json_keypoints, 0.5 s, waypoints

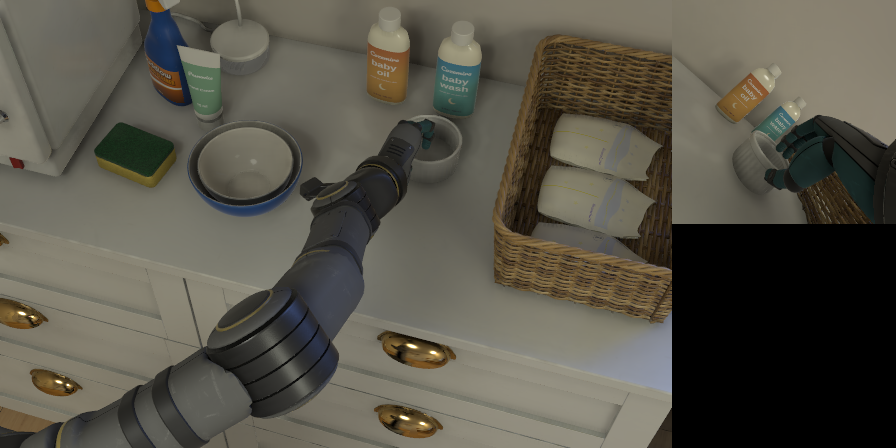R 672 -204 58, 55 -14 -82, 80 -20 57, 25, tips 12 20 104, 17 58 105, 3 58 105. Camera -131 -357 998, 57 18 -80, 29 -96 -1
{"arm": {"points": [606.3, -187.8, 157.3, 654.0, -200.0, 45.5, 690.2, -209.0, 71.1], "thumb": [12.4, 20.1, 104.0], "index": [17.4, 57.8, 105.0], "middle": [3.1, 58.2, 104.9]}}

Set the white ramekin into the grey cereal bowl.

{"arm": {"points": [610.3, -188.5, 141.2, 658.1, -200.8, 29.5, 694.2, -209.8, 55.0], "thumb": [12.3, 19.5, 104.1], "middle": [3.2, 57.5, 104.9]}}
